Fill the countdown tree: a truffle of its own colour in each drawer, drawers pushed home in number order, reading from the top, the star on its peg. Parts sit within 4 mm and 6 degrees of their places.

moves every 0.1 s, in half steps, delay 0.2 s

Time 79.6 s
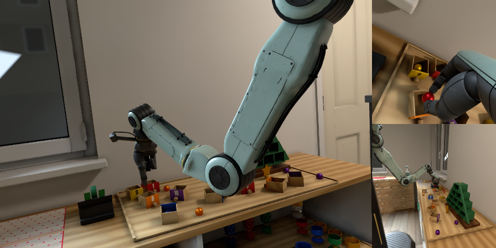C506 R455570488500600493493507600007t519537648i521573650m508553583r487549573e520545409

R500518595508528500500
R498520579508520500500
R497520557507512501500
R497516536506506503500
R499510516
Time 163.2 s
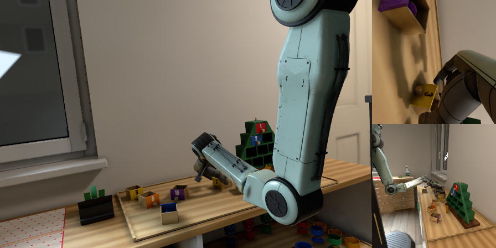C506 R524585508557572539444500583045t519512649i520600650m508553590r487548580e550559389

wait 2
Rt500504500i500496500
Rt500505500i500495500
Rt500505500i500495500
Rt500504500i500495500
Rt500504500i500495500
Rt500504500i500495500
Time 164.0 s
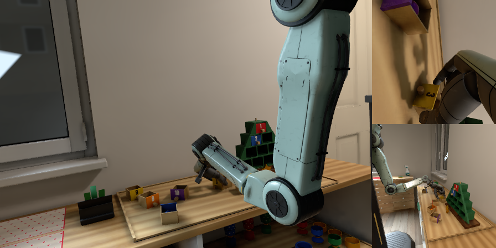C506 R524586508557572539444500583039t519516649i520596650m508553590r487548580e550559388

Rt501504500i500495500
Rt501504500i500495500
Rt501507499i501493499m500500499r500500499
Rt502522496i503479496m500499497r500500497
Rt503535491i505466490m500499496r500500496
Rt503538489i505463488m500500496
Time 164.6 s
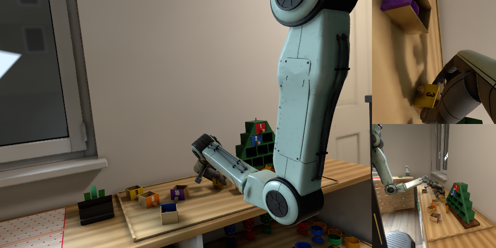C506 R524586508557572539444500583031t519521649i520590650m508553589r487548579e550559389

R500496500t503540488i506461487m500500496r500500497
R500488500500500497500m500500496r500500497
R500474497501500496500m500500496r500500497
R498458496m500500496r500501497
R501450487501500499500m500500496r500501497
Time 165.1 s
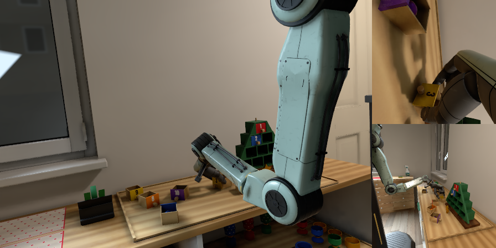C506 R524584508558571539444500583028t519523649i520589650m508552582r487548574e550559389

R503450470501500499500
R509458449m500501497r500501497
R515468430
R520480424
R524488430m500501499r500501498
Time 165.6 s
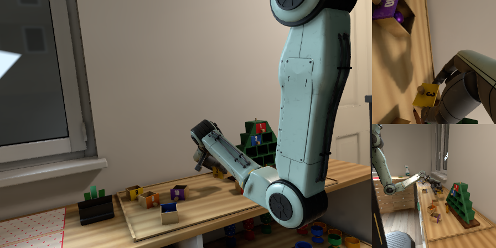C506 R525572500559570540444500583029t519523649i520589650m508553577r487550569e551559386

R520492445
R512494463
R508496480
R504498493
hold
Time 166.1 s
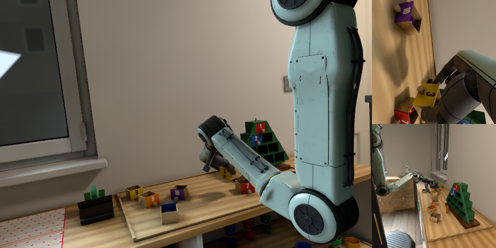C506 R530568484559570540444500583029t519523649i520589650m508554576r487551567e559560373

hold
B500500499
B500500491
B500500476
B500500462
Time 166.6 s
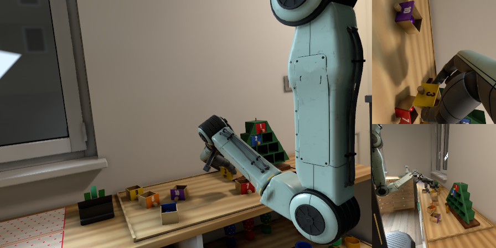C506 R531568484559570539445500583029t519523649i520589650m508554576r487551567e559560373

R501500501 B500500457
B500500459
B500500469
B500500485
R499500499 B494500502
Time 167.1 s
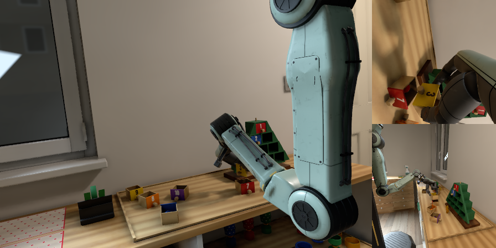C506 R547568490564570531457500590029t519523649i520589650m508554576r487551567e559560375

B481500514
B468499522
B458499527
R506498497 B453499528
B454499528
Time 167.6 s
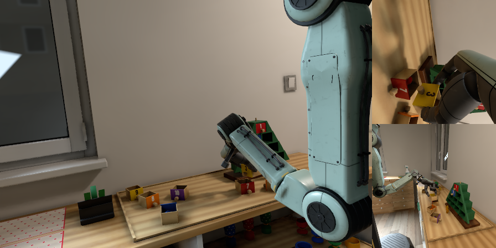C506 R551569486563570533453500588029t519523649i520589650m508554576r487551567e566560373

R497500500 B461499526
B472500519
B486500509
hold
hold
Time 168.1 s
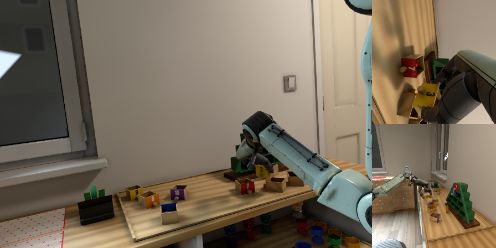C506 R562568477559570539446500584029t519523649i520589650m508554576r487551567e588560366

hold
R503498500
hold
hold
hold
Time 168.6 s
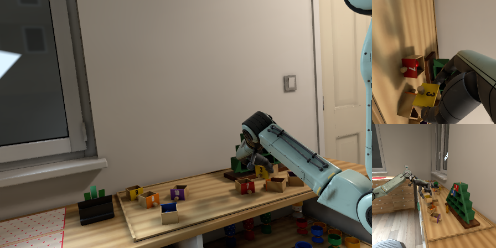C506 R561568477560570539445500584029t519523649i520589650m508554576r487551567e589560366

R506496505500494500500
R517492510500486500500
R525488514500474500500
R526486519500464500500
R528484520500460500500
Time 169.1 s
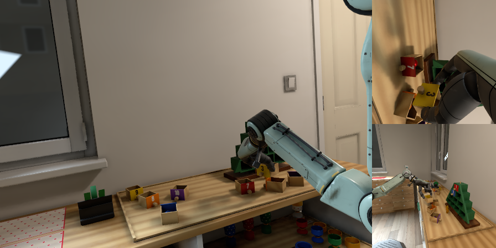C506 R564567479556570543439500579029t519523649i520589650m508554576r487551567e589560365

R528484520500462500500
R528484523501462501500
R532482527501462501500t505539488r500501500
R534482528500462500500
R537480534500460500500
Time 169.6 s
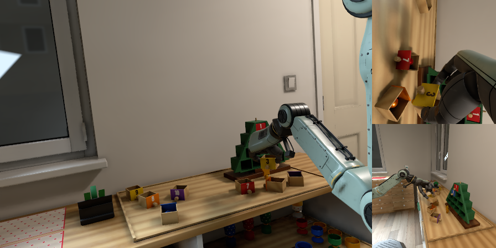C506 R570563486536570561414500552029t519523649i520589650m508554576r487551567e589560363

R544478540500456500500
R549476544499454501500
R555474550497454500500
R556474554499454499500
R557474557500454500500
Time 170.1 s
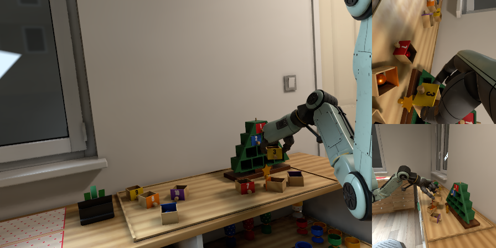C506 R581557496509570571401499513029t520523649i520589650m508554576r487552567e591559381

R552476558500456500500
R548478557499460499500
R535482554499466499500
R519486547499472499500
R503492535500484500500
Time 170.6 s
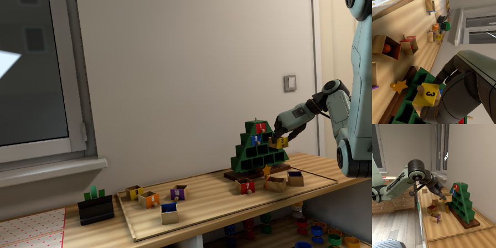C506 R595550512479570568404499471029t520523649i520589650m508554576r487552567e606548412

R494498524
R493500510
R497498503
hold
hold
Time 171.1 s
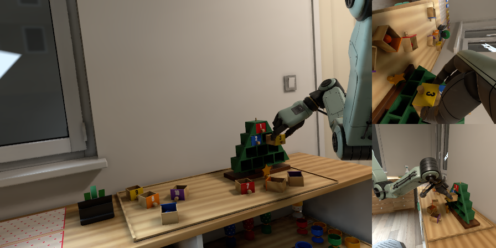C506 R595549519472570565408499461029t520523649i520589650m508554576r487552567e610540423

R495500509499500499500
R491498519497498497500
R490498523498496496500
R490500526
R489498527
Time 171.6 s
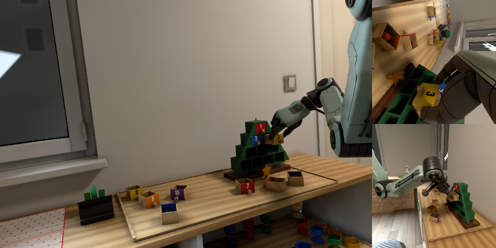C506 R594549522472571564408500461029t520523649i520589650m508554576r487552567e610538425

R490498526
R490500526t503539488
R490502526
R490500523
R492500517
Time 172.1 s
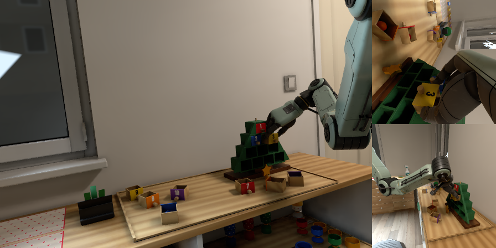C506 R591549529472572564408501460029t520523649i520589650m508554576r487552567e609534431

R496500507
hold
hold
hold
Rt501520496i502479496
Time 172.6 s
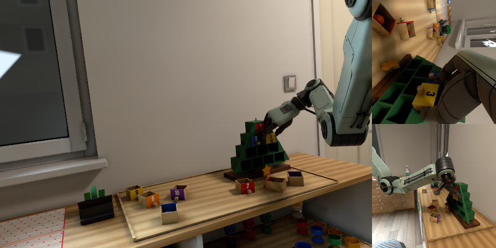C506 R589549533473572564408501460029t520523649i520589650m508554576r487552567e609532434

R500500500t499500500i500499500
Rt500499500i500501500
hold
Rt500500499i501500500
Rt500499500
